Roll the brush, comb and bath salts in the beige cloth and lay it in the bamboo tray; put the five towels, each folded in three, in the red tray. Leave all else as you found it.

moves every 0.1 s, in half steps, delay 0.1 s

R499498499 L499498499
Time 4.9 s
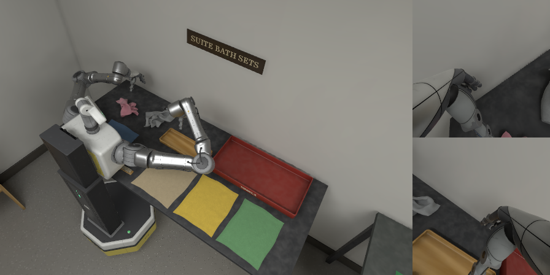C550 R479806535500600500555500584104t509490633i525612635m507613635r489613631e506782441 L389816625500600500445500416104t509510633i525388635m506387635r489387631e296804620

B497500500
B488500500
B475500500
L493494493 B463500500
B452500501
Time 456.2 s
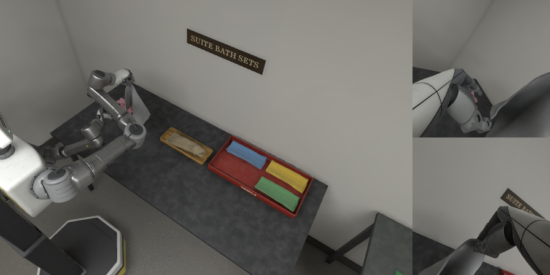C550 R399753556527590533562457566000t517539636i518556636m507548568r489547560e421752458 L372799545573530561565499424035t513485634i517414635m507453581r489456571e280829476

Rt503527490 L504496501500490500500
Rt503527490 L503496500500492500500
Rt503527490 L504496498499494501500
Rt503527490
Rt503527490 L500498500500498500500
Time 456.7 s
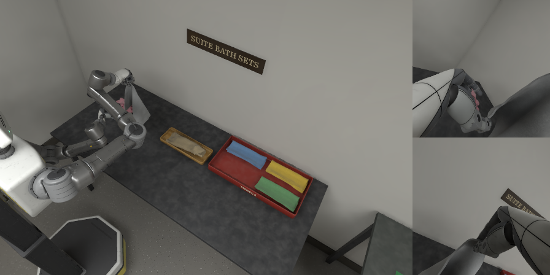C550 R399753556527590533562457566000t517539636i518556636m507548568r489547560e421752458 L374798545568531566570500428035t513485634i517414635m507453581r489456571e285828477

Rt503527490 L499498499
Rt503527490
Rt503527490
Rt503527490
Rt503527490
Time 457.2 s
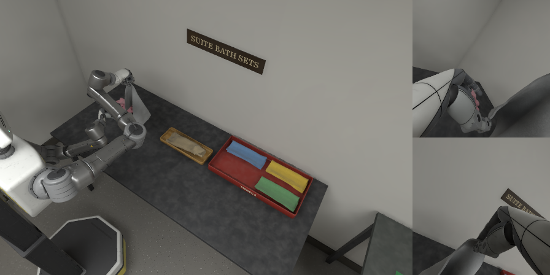C550 R399753556527590533562457566000t517539636i518556636m507548568r489547560e421752458 L374798545568531567570500429035t513485634i517414635m507453581r489456571e286828477

Rt503527490
Rt503527490
Rt503527490
Rt503527490
Rt503527490
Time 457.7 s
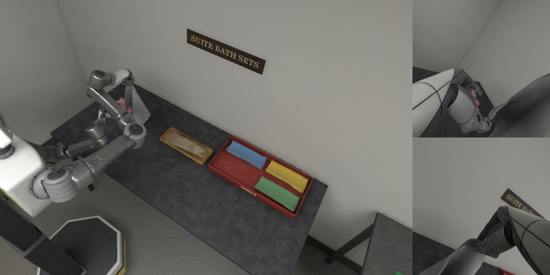C550 R399753556527590533562457566000t517539636i518556636m507548568r489547560e421752458 L374798545568531567570500429035t513485634i517414635m507453581r489456571e286828477

Rt503527490
Rt503527490
Rt503527490
Rt503527490
Rt503527490
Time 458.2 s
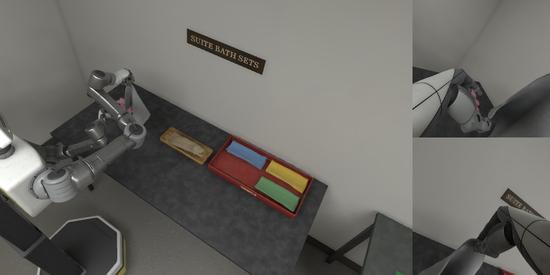C550 R399753556527590533562457566000t517539636i518556636m507548568r489547560e421752458 L374798545568531567570500429035t513485634i517414635m507453581r489456571e286828477

Rt503527490
Rt503527490
Rt503527490
Rt503527490
Rt503527490
Rt503527490
Rt503527490
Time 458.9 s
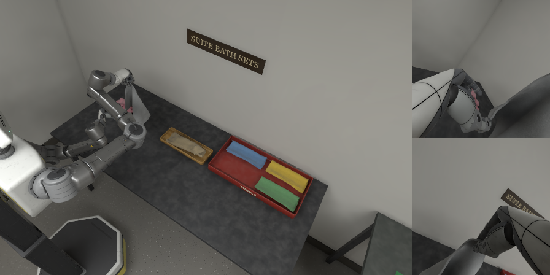C550 R399753556527590533562457566000t517539636i518556636m507548568r489547560e421752458 L374798545568531567570500429035t513485634i517414635m507453581r489456571e286828477

Rt503527490
Rt503527490
Rt503527490
Rt503527490
Rt503527490 Lt500501500i500501500
Rt503527490 L500500500t501497500i500504500
Rt503527490 L504500501i500505500
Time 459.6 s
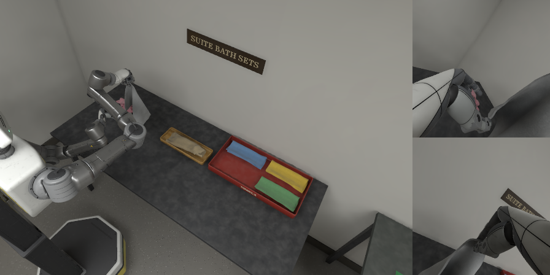C550 R399753556527590533562457566000t517539636i518556636m507548568r489547560e421752458 L374798545568531567570500429034t513485634i517415635m507453581r489456571e286828477

Rt503527490 L507502504i500505500
Rt503527490 L510504507t501497500
Rt503527490 L516506510t501497500
Rt503527490 L519506512t501497500e513492515
Rt503527490 L520508514t500496499i500506499m500500499e515490517
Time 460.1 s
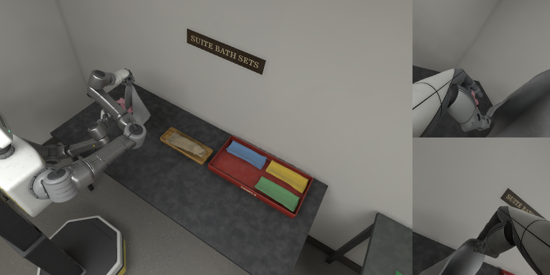C550 R399753556527590533562457566000t517539636i518556636m507548568r489547560e421752458 L377800548568531567570500429027t514480634i517420635m507453581r489456571e288827477

Rt503527490 L520510514t500499500i500501500e514490514
Rt503527490 L520510514
Rt503527490 L520508514
Rt503527490 L517508511m500500501
Rt503527490 L514506508
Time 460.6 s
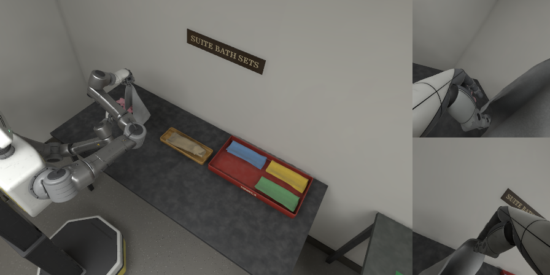C550 R399753556527590533562457566000t517539636i518556636m507548568r489547560e421752458 L382803552568531567570500429025t514479634i517421635m507453580r489456571e291825480

Rt503527490 L510504507
Rt503527490 L507502504
Rt503527490
Rt503527490
Rt503527490
Rt503527490
Rt503527490 L499498499t500498500i499501500
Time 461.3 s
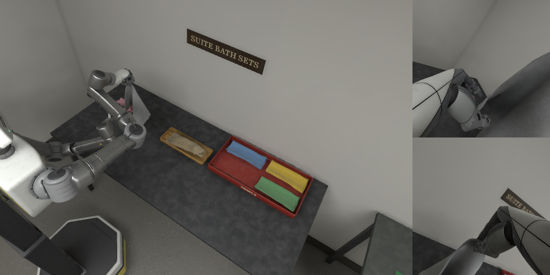C550 R399753556527590533562457566000t517539636i518556636m507548568r489547560e421752458 L384804554568531567570500429026t514479634i517421635m507453581r489456571e293824481

Rt503527490 Lt501495500i500504500
Rt503527490 Lt501495500i500505500
Rt503527490 Lt501495500i500505500
Rt503527490 Lt501495500i500505500
Rt503527490 Li500505500
Rt503527490 Lt501496500i500505500
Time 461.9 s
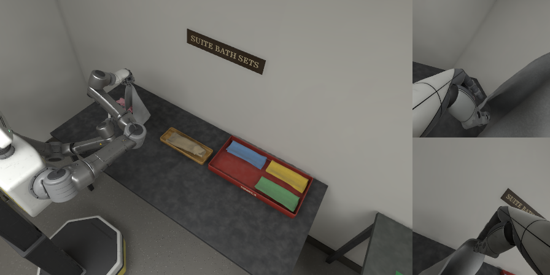C550 R399753556527590533562457566000t517539636i518556636m507548568r489547560e421752458 L384804554568531567570500429016t515472634i516427636m507453581r489456571e293824481

Rt503527490 Lt501496500i500505500
Rt503527490 Lt501496500i500506500
Rt503527490 Lt501496500i501506500
Rt503527490 Lt501496500i501506500
Rt503527490 Lt501496500i501506500
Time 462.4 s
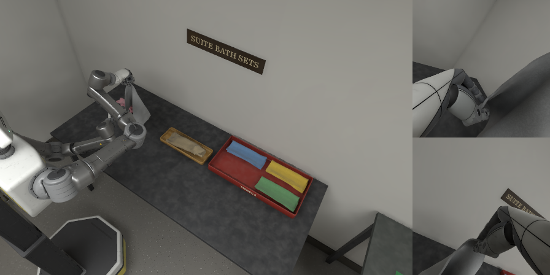C550 R399753556527590533562457566000t517539636i518556636m507548568r489547560e421752458 L384804554568531567570500429005t516466634i517436636m507453581r489456571e293824481

Rt503527490 Lt501496500i501506500
Rt503527490 Lt501496500i501506500
Rt503527490 Lt501496500i501506499
Rt503527490 Lt501495500i501506498
Rt503527490 Lt501494500i500506498
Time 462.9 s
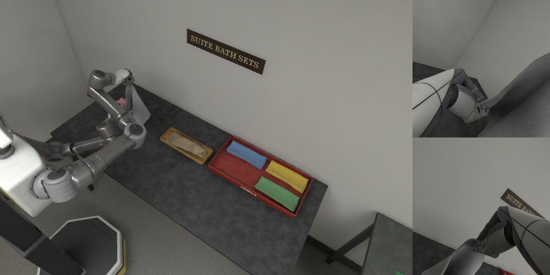C550 R399753556527590533562457566000t517539636i518556636m507548568r489547560e421752458 L384804554568531567570500429000t517462635i518443636m507453581r489456571e293824481

Rt503527490 Lt501493500
Rt503527490 Lt501491497i501509497m500500499
Rt503527490 Lt502482493i503518493m500500497r500500497
Rt503527490 Lt503474489i505526489m500500496
Rt503527490 Lt503474490r500500497
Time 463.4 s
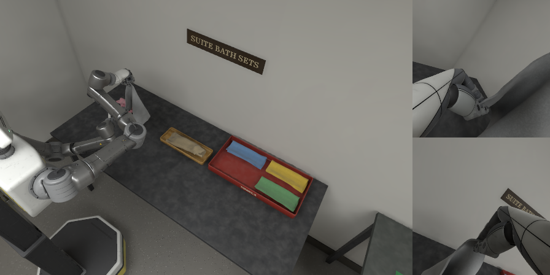C550 R399753556527590533562457566000t517539636i518556636m507548568r489547560e421752458 L384804554568531567570500429000t517461635i518443636m507453579r489456571e293824481

Rt503527490 Lt503474490m500500497r500500497
Rt503527490 Lt503474490m500500497r500500497
Rt503527490 Lt503474490m500500497r500500497
Rt503527490 Lt503474490m500500497r500499497
Rt503527490 Lt503474490m500500497r500499497
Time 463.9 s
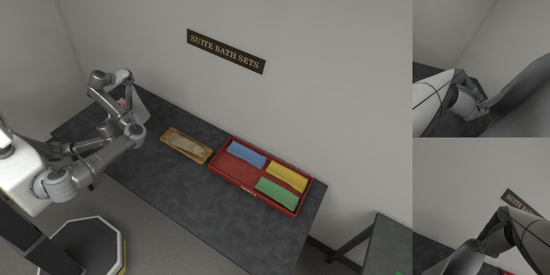C550 R399753556527590533562457566000t517539636i518556636m507548568r489547560e421752458 L384804554568531567570500429000t517461635i518444636m507453574r489456565e293824481

Rt503527490 Lt503474490m500500497r500499497
Rt503527490 Lt503474490m500500497r500499497
Rt503527490 Lt503474490m500500497
Rt503527490 Lt503474490m500499498r500499499
Rt503527490 Lt503474490m500499498r500499499
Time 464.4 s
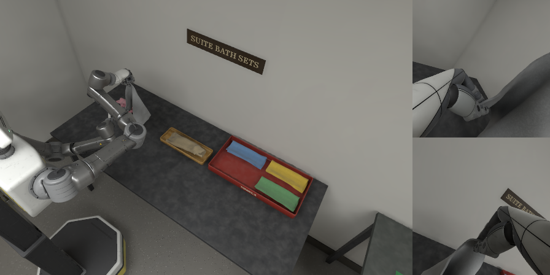C550 R399753556527590533562457566000t517539636i518556636m507548568r489547560e421752458 L384804554568531567570500429000t517461635i518444636m507453569r489455561e293824481

Rt503527490 Lt503474490m500499499
Rt503527490 Lt503474490
Rt503527490 Lt503474490
Rt503527490 Lt503474490
Rt503527490 Lt503474490
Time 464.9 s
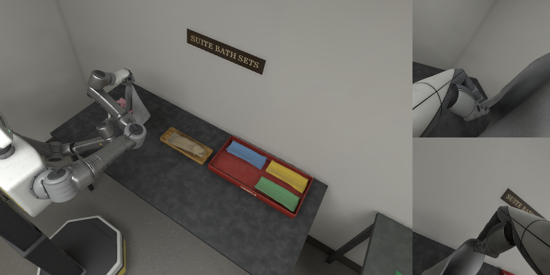C550 R399753556527590533562457566000t517539636i518556636m507548568r489547560e421752458 L384804554568531567570500429000t517461635i518444636m507452568r489454560e293824481

Rt503527490 Lt503474490
Rt503527490 Lt503474490
Rt503527490 Lt503474490
Rt503527490 Lt503474490
Rt503527490 Lt503474490
Rt503527490 Lt503474490
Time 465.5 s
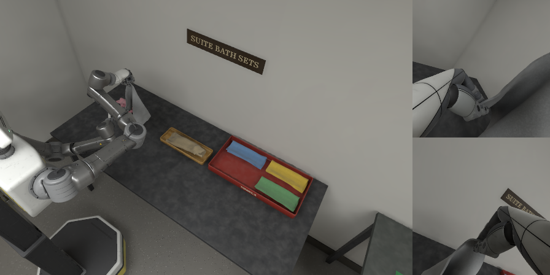C550 R399753556527590533562457566000t517539636i518556636m507548568r489547560e421752458 L384804554568531567570500429000t517461635i518444636m507452568r489454560e293824481

Rt503527490 Lt503474490
Rt503527490 Lt503474490
Rt503527490 Lt503474490
Rt503527490 Lt503474490
Rt503527490 Lt503474490
Rt503527490 L499496499t503474490
R500498497t503527490 L494494500500504503500t503474490
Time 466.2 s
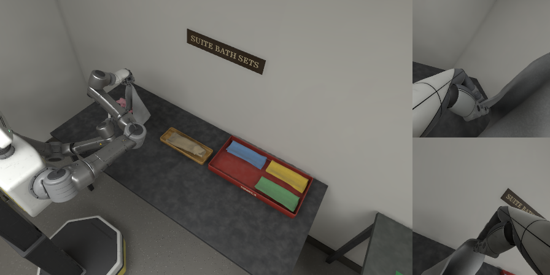C550 R399753556527590533562457566000t517539636i518556636m507548568r489547560e421752458 L384804554568531567570500429000t517461635i518444636m507452568r489454560e293824481

R501498496t503527490 L492494500500506506500t503474490
R501498493500498500500t503527490 L490494502500508506500t503474490
R501498493t503527490 L490492502500508506500t503474490
R503498491500498500500t503527490 L487490502499510507500t503474490
R504498490500498500500t503527490 L485488505500512508500t503474490e472492529
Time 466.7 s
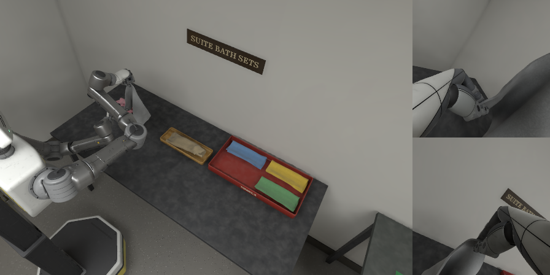C550 R399753556526590534561457567000t517539636i518556636m507548568r489547560e422752457 L383803554570534563566502425000t517461635i518444636m507452568r489454560e290824482

R507498487501496499500t503527490 L483486506500516511500t503474490e463486542
R508500488501496499500t503527490 L482482507499520513500t503474490e460486542
R510502487501496499500t503527490 L482480507497522514500t503474490e463486536
R511500483501496499500t503527490 L482478507498524517500t503474490e463484536
R514500480500494497500t503527490 L482476507499524518500t503474490e461480540
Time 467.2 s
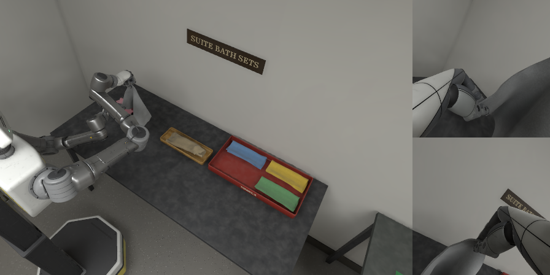C550 R401754554526590535559456568000t517539636i518556636m507548568r489547560e425754455 L379800556575542552554508416000t517461635i518445636m507452568r489454560e280822491

R514502480500494497500t503527490 L483474506499524518500t503474490e463476545
R515504481501494499500t503527490 L487474507499526518500t503474490
R515502481501494499500t503527490 L490472507500526520500t503474490
R518502478501494499500t503527490e525500477 L493470504503526523500t503474490
R519504477501494499500t503527490e525506474 L496468502508524524500t503474490
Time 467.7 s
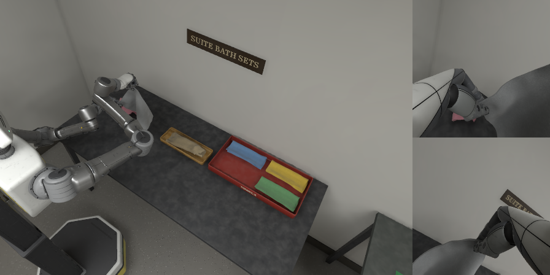C550 R406755549526589538554454571000t517539636i518556636m507548568r489547560e432756448 L375794558576557533529515406000t517461635i518445636m507452568r489454560e269814504

R523506475500494500500t503527490e525512471 L500466503509524525500t503474490
R523508475500494500500t503527490e525510471 L502466504511524527500t503474490
R526508475500494497500t503527490 L502466504511524527500t503474490
R525510474500494497500t503527490 L502464504511524527500t503474490
R525508474501494499500t503527490 L502462504511524527500t503474490
